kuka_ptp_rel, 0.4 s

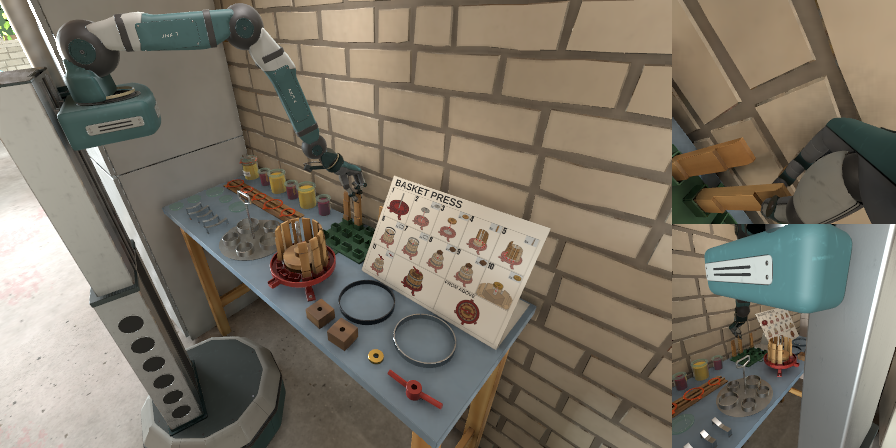R joints 12 81 81 -24 -34, 661 -129 959, 9 -36 -93, 97 25 0, 0, tips 15 36 125, 16 56 125, 6 44 72. Torso joints 988. Base. Camera 125 -1022 1535, 37 75 -55, 87 -49 -7

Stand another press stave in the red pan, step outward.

PTP_REL {A1 2.01, A2 -10.17, A3 20.13, A4 -7.53, A5 1.25}
